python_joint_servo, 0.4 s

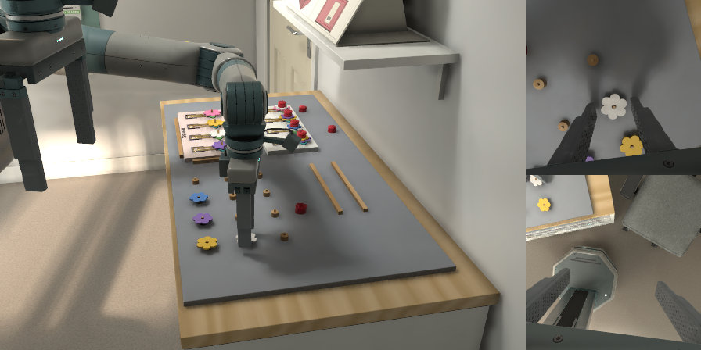R joints 119 46 -83 129 -56 98 -93, 397 -196 311, 0 0 -100, 0 -100 0, 128. L joints 77 24 -80 101 80 -97 80, 585 69 39, 0 0 -100, 8 -100 0, 52. Torso joints 691. Base. Camera 753 -792 616, -14 88 -46, 99 15 -1
right.servo_j([2.081, 0.802, -1.443, 2.258, -0.980, 1.711, -1.620])
right.gripper.move(0.128)
left.servo_j([1.352, 0.420, -1.390, 1.764, 1.391, -1.696, 1.399])
left.gripper.move(0.052)
torso.move(0.691)
base.move(0.000, 0.000, 0.000)

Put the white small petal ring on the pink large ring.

left.servo_j([1.346, 0.420, -1.395, 1.766, 1.381, -1.692, 1.397])
